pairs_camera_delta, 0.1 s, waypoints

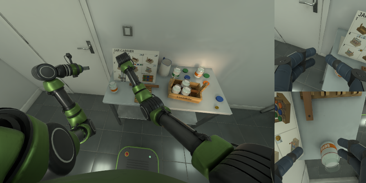R -110 -126 845, -12 57 81, -6 81 -58, 67, tips 0 -43 145, 12 41 146, -12 41 146. L -361 -150 657, -12 -26 96, 99 -13 9, 18, tips 0 18 145, 12 -17 147, -12 -17 147. Base. Head 6 55. Camera 788, 0 -57 -82

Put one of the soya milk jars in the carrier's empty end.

R: position x=-51 y=+12 z=-2 rotation rx=+0.6 ry=-4.0 rz=-4.5 grip=+1 thumb thumb_x=+0 thumb_y=+1 thumb_z=+0 index index_x=+0 index_y=+0 index_z=+0 middle middle_x=+0 middle_y=+0 middle_z=+0 | L: position x=+1 y=+0 z=+0 rotation rx=+0.1 ry=+0.0 rz=+0.5 grip=-1 thumb thumb_x=+0 thumb_y=+0 thumb_z=+0 middle middle_x=+0 middle_y=+0 middle_z=+0 | base forward=+0 left=-1 turn_left=+0.0
